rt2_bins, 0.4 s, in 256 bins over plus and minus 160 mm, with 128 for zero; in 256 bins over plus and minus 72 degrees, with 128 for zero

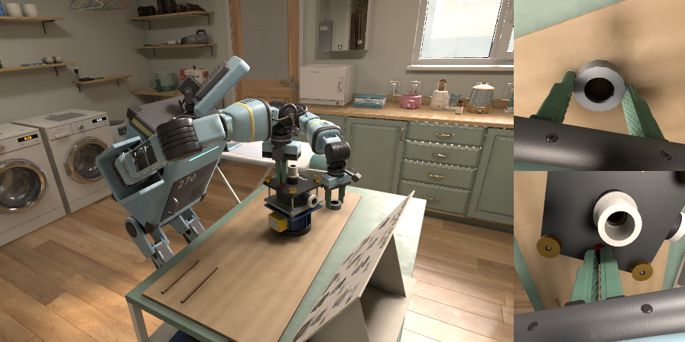R 511 -30 214, 0 0 -100, 99 16 0, 5. L 611 214 30, 0 1 -100, -49 -87 -1, 53. Base. Camera 931 -845 633, -49 78 -39, 86 52 -5

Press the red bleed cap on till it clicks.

0 128 128 117 128 128 128 238 128 128 128 128 128 128 151 128 128 128
